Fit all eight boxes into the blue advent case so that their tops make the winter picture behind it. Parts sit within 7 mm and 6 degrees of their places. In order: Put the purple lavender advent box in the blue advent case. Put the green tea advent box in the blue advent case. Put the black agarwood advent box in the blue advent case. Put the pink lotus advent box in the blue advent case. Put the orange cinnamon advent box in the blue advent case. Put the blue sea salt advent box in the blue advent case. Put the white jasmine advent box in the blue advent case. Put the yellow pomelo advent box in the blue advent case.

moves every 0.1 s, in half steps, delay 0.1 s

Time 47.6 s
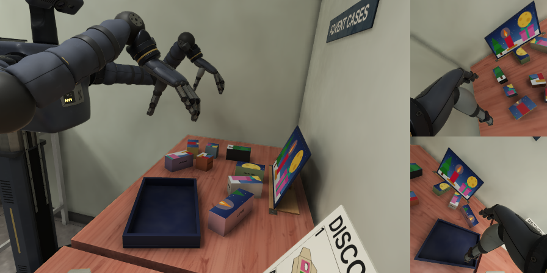C518 R482535406500600500599500489096t515488623i521606624m504606625r487607622l472604602e422521344 L505532520500600500401500511096t515512623i521394624m504394625r487393622l472396602e440527577

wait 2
Li501500500r500511501l500502501
Li502500500m501500500r500542494l502524507
Li502500500m502500500r502563467l506554496
Lr503550448l507560468
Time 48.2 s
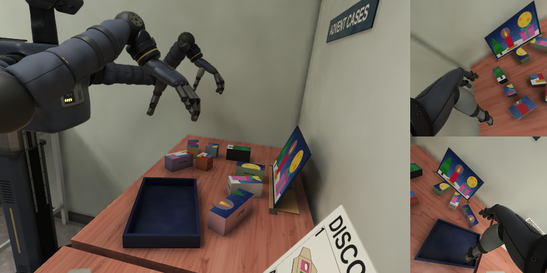C518 R482535406500600500599500489096t515488623i521606624m504606625r487607622l472604602e422521344 L505532520500600500401500511096t515512623i523395624m505394625r488439612l474425609e440527577

Ll505537455
Ll501510466
Ll500500486
Lr500499495l500499494
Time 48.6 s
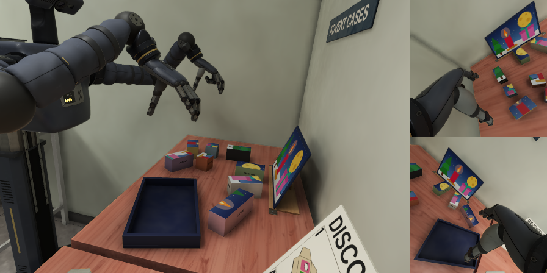C518 R482535406500600500599500489096t515488623i521606624m504606625r487607622l472604602e422521344 L505532520500600500401500511096t515512623i523394624m506394625r490461570l478462563e440527577

hold
Ri501500500r500489501l500498501
Ri502500500m501500500r500458494l502476507
Ri502500500m502500500r502437467l506446496
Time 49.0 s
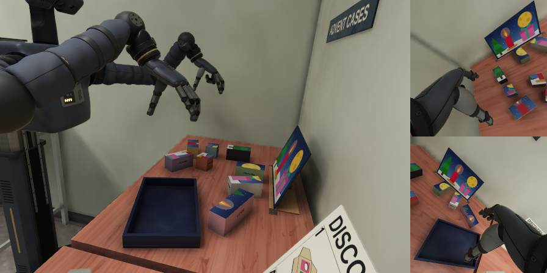C518 R482535406500600500599500489096t515488623i522605624m504606625r487589622l472597606e422521344 L505532520500600500401500511096t515512623i523394624m506394625r490460566l479461560e440527577

Rm502500500r503451448l507440468
Rl505463455
Rl501490465
Rl500500486
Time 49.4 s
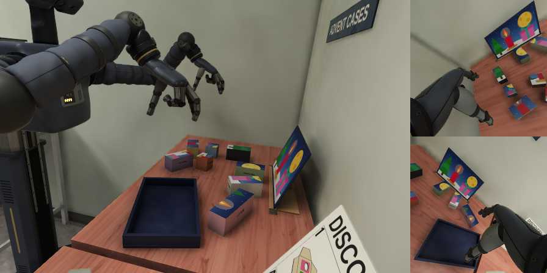C518 R482535406500600500599500489096t515488623i523606624m506606625r490540571l479538566e422521344 L505532520500600500401500511096t515512623i523394624m506394625r490460566l479461560e440527577

Rt500501500i500498501m500499500r500500495l500501494
R499504508500502500500t500509501i500488501m500491500
R500512524500508500500t500511501i500486501m500488500
R500524543500514500500t500514501i501489500m500488500
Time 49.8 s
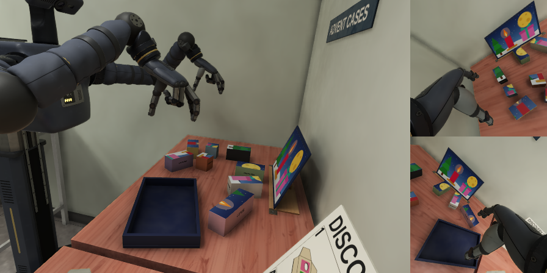C518 R482536408500600500599500486086t515496624i523594626m506598625r490540566l479539560e424521345 L505532520500600500401500511096t515512623i523394624m506394625r490460566l479461560e440527577

R500532558500518500500t500506501i501502500m500499500e539488535
R500538571500522500500t500513501i500495500m500494500r500500498l500500499e544468544 Le502500499
R501544578500526500500t500504500i500496500m500496500r500501500l501500500e548460556
R500550582500526500500t500501499i500497499m500495500e549452566
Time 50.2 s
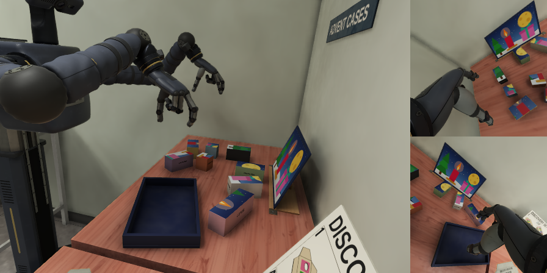C518 R482544423500600500595500470067t515508625i524589626m506591625r490540565l479539559e434516355 L505532520500600500401500511096t515512623i523394624m506394625r490460566l479461560e440527577

R500552582500526500500t500503500i500498500m500497500e547450573
R500554582500528500500t501518499i499491500m500490499r500500497l500500498e546452584
R500556582500528500500t500499500i500499500m500499500r500499500l499500500e544458597
R500560582502526499500e538470599
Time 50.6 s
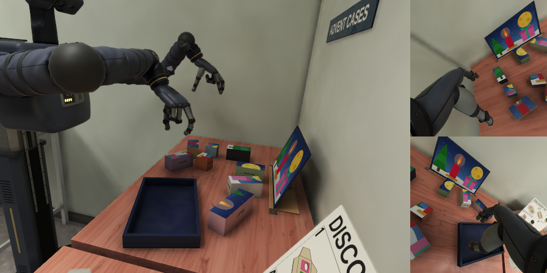C518 R482557441500600499587500451052t516517625i523583626m506584625r490540565l479539559e444506374 L505532520500600500401500511096t515512623i523394624m506394625r490460566l479461560e440527577

R500564582502526499500l500500501e533486603
R501566581500528500500i500502500e530510606
R501568581500528500500
R499564575502524499500
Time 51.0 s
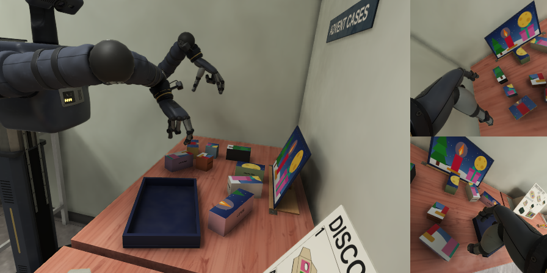C518 R482571459500600499575500434066t515506625i524588625m506588625r490540566l479539559e451508398 L505532520500600500401500511096t515512623i523394624m506394625r490460566l479461560e440527577

R498558565502520499500e510564576
R501544550500516500500e506570559
R500530534500512500500e500552540
R500518518
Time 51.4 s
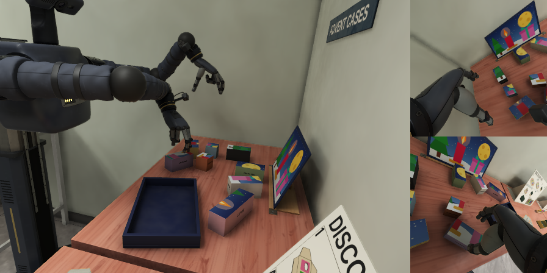C518 R482581471500600500566500425067t515506625i524588625m506588625r490540566l479539559e452520412 L505532520500600500401500511096t515512623i523394624m506394625r490460566l479461560e440526577

hold
hold
hold
hold
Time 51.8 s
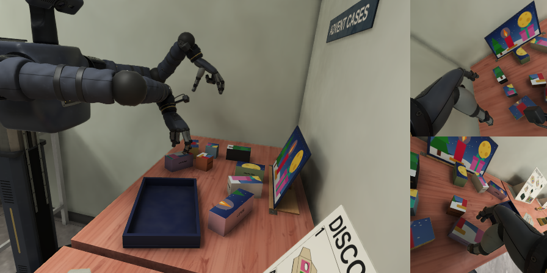C518 R482582472500600500566500425067t515506625i524588625m506588625r490540566l479539559e452521413 L505532520500600500401500511096t515512623i523394624m506394625r490460566l479461560e440527577

R500512500t500504500i500495500m500495500
R500526500e499528498
R498532501t500504500i500495500m500495500e497542500
R499530498500502500500t500504500i500495500m500495500e497534500
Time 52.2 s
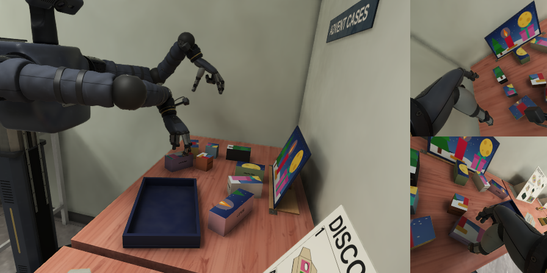C518 R482587472500600500566500425058t515510625i524583625m506583625r490540566l479539559e451527413 L505532520500600500401500511096t515512623i523394624m506394625r490460566l479461560e440527577

R499522498i500495500m500495500
R500512500t500504500i500495500m500495500
Rt500504500i500495500m500495500
Rt500504500i500495500m500495500
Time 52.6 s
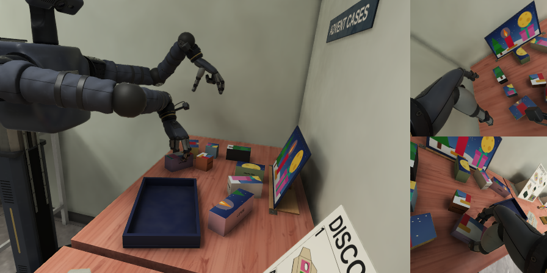C518 R482590472500600500565500424048t515514625i524576626m506577626r490540566l479539559e451529413 L505532520500600500401500511096t515512623i523394624m506394625r490460566l479461560e440527577

Rt500501500i500499500m500499500
Rt500506499i500498499m500498499r500501499l500500499
Rt501510498i500496499m500496498r500500497l501500497
Rt501512498i499495499m500495498
Rt501512499i499493500m500493499r500500497l501501497
Rr500500497
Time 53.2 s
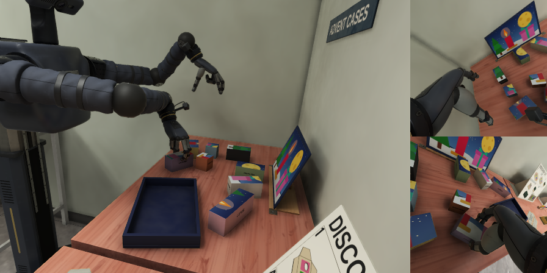C518 R482590472500600500565500424046t515515624i523576625m506576625r490540563l479539556e451529413 L505532520500600500401500511096t515512623i523394624m506394625r490460566l479461560e440527577

R500492500i500493499r500500497l500500498
R499486498500498500500i500494499r500500497l500500498
R496476483500490500500
R493466461500482500500r500501497l500501498
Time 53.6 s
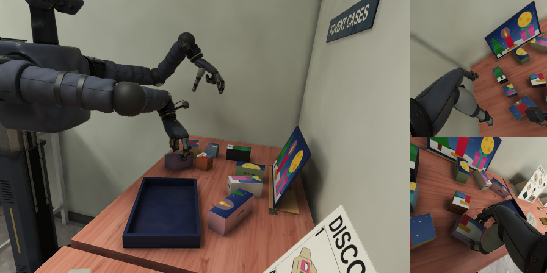C518 R481587470500600500568500426046t515515624i524575625m506575625r491540559l479540554e451527411 L505532520500600500401500511096t515512623i523394624m506394625r490460566l479461560e440527577

R490456437501476502500e501452415
R487452421501472502500e495446399
R483460409500472500500r499501499l500501498e483460388
R483472404500472500500e472470384
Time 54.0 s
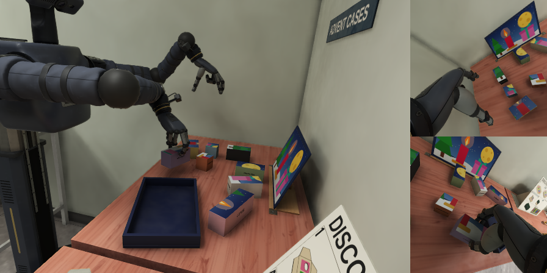C518 R479578454500600500581500441046t515515624i524575625m506575625r490541557l479541552e450518390 L505532520500600500401500511096t515512623i523394624m506394625r490460566l479461560e440527577

R485484400500472500500e459476379
R483492398500472500500r500501499e447484377
R481498398498472501500e436490383
R482500399498472501500e424504384
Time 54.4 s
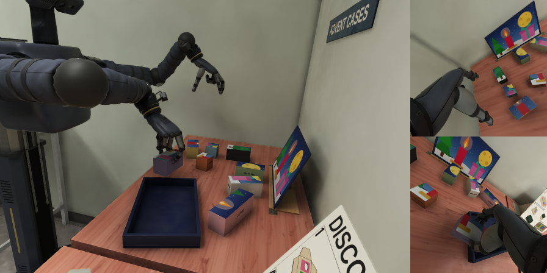C518 R475576432500600500592500460046t515515624i524575625m506575625r490542556l478542551e439514363 L505532520500600500401500511096t515512623i523394624m506394625r490460566l479461560e440527577

R483500401500472500500
R483500398500472500500
R483502398500474500500
R483502401500474500500
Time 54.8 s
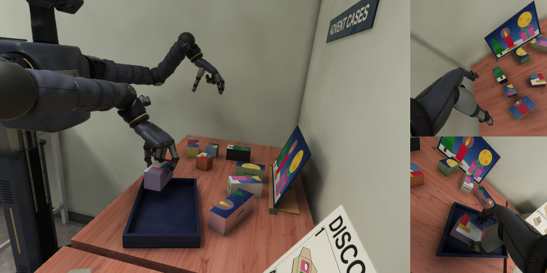C518 R472577409500600500598500481046t515515625i524575625m506575625r490542556l478542551e417516339 L505532520500600500401500511096t515512623i523394624m506394625r490460566l479461560e439526577

R484504411500472500500
R486502425500472500500
R490502445500476500500
R496500464500480500500
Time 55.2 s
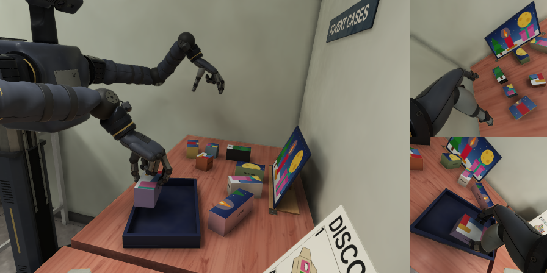C518 R469577393500600501600500501046t515515625i524575625m506575625r490542556l478542551e395518328 L505532520500600500401500511096t515512623i523394624m506394625r490460566l479461560e439526577

R498500483
hold
hold
hold
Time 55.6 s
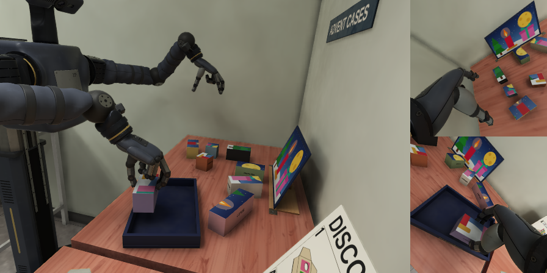C518 R469577390500600501600500506046t515515625i524575625m506575625r490542556l478542551e391518327 L505532520500600500401500511096t515512623i523394624m506394625r490460566l479461560e439526577

R500498500500498500500
R500504500
R500514500497500500500
R500522500
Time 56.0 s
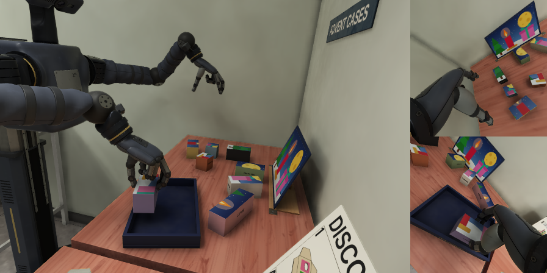C518 R469579390500600500600500507046t515515625i524575625m506575625r490542556l478542551e392518328 L505532520500600500401500511096t515512623i523394624m506394625r490460566l479461560e439526577

R500524500
R497526500
R494528500e500502500 Le502500499
R494524500
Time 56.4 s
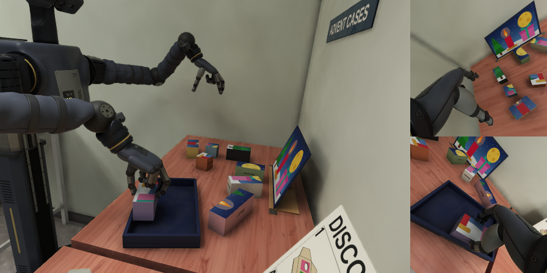C518 R468585390500600499600500507046t515515625i524575625m506575625r490542556l478542551e393520328 L505532520500600500401500511096t515512623i523394624m506394625r490460566l479461560e439526577

R497516500
R498510501
R500506500
R499502498
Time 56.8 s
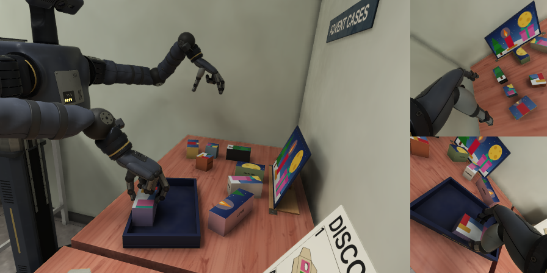C518 R468588390500600499600500507046t515515625i524575625m506575626r490542556l478542551e393520328 L505532520500600500401500511096t515512623i523394624m506394625r490460566l479461560e440526577

hold
R498500501
hold
hold
hold
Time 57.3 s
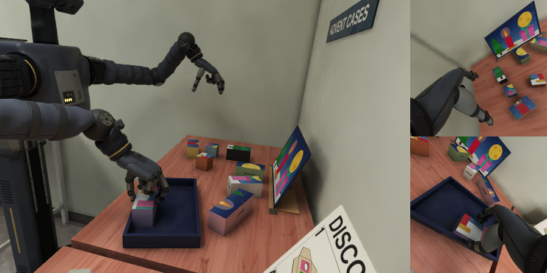C518 R468588390500600499600500507046t515515625i524575625m506575626r490542556l478542551e393520328 L505532520500600500401500511096t515512623i523394624m506394625r490460566l479461560e440526577

Rt500509499i499496499m500496499r500501500 L505508496502512499500t500496501i500507501m500504500
R500496500t500503500i500499500m500498500 L511516491504526499500t500488501i500515501m500512500
R500494500t500499500i500501500m500501500r500499500 L516524488507534499500i501514501m500512500
R500490500t500498500i500502500m500502500r500499500 L519528486506536498500t500487500i501509500m500512500
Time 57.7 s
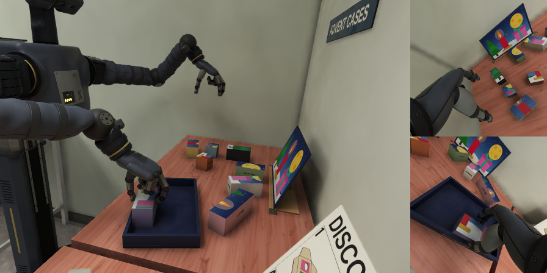C518 R468588390500600499600500507048t515514625i524576626m506576626r490542556l478542551e393520328 L508535518501600503404500527081t515502624i523408626m506404625r490460566l479461560e440528577

R499470498t500497500i500503500m500503500 L521530485506538498500t500495500m500505500
R501452502500498500500t500496500i500504500m500504500 L521532485506538498500t500495500m500505500
R512458514497488500500t500492500i500510500m500510500r500500503l500499503 L521532485505538496500t500493500i499502500r500500499l500500499
R526472527494476500500t500494500r500499504 L519532486505538496500t500498500i500501500r499500500
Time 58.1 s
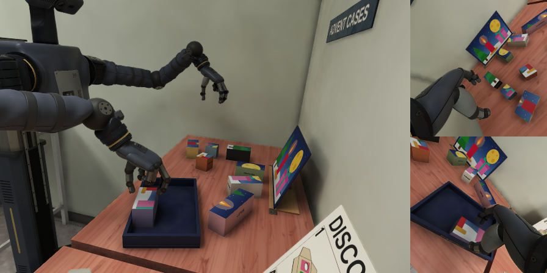C518 R469580391500600498599500511059t515509625i524582626m506582626r490542557l478541551e393518328 L512542515504600507416500554068t515494624i524412626m506411625r490460566l479461560e441531575

R545486543494470500500r500499507l501498506 L519534486506536495500
R558496555493468498500l500499503e573484530 L522534486506536495500
R566500564493468498500r500500504 L521536485503538495500l501500500e508514488
R573496569492468497500l500500502 L521536487503538495500r501500500
